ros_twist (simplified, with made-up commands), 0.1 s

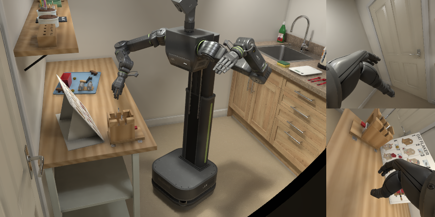R 499 -144 120, 8 -17 -98, 85 53 -2, 48, tips 13 9 104, 20 70 105, 6 69 105, -9 34 56, -18 33 50. L 390 501 451, 57 -25 -79, -79 -45 -42, 81, tips 13 10 103, 18 -89 104, 3 -90 105, -11 -90 102, -24 -88 86. Base. Camera 1423 1278 924, -60 -65 -47, -75 67 2

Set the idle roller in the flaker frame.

right_twist: {linear: {x: 0.039, y: -0.266, z: 0.018}, angular: {x: 0.02, y: 0.12, z: -0.56}}
right_gripper: {position: 0.048}
right_thumb: {thumb_x: 0.000, thumb_y: 0.000, thumb_z: 0.000}
right_index: {index_x: 0.000, index_y: 0.000, index_z: 0.000}
right_middle: {middle_x: 0.000, middle_y: 0.000, middle_z: 0.000}
right_ring: {ring_x: 0.000, ring_y: 0.000, ring_z: 0.000}
right_little: {little_x: 0.000, little_y: 0.000, little_z: 0.000}
left_twist: {linear: {x: 0.000, y: 0.000, z: 0.000}, angular: {x: 0.00, y: 0.00, z: 0.00}}
left_gripper: {position: 0.081}
left_thumb: {thumb_x: 0.000, thumb_y: 0.000, thumb_z: 0.000}
left_index: {index_x: 0.000, index_y: 0.000, index_z: 0.000}
left_middle: {middle_x: 0.000, middle_y: 0.000, middle_z: 0.000}
left_ring: {ring_x: 0.000, ring_y: 0.000, ring_z: 0.000}
left_little: {little_x: 0.000, little_y: 0.000, little_z: 0.000}
cmd_vel: {linear: {x: 0.000, y: 0.000}, angular: {z: 0.00}}
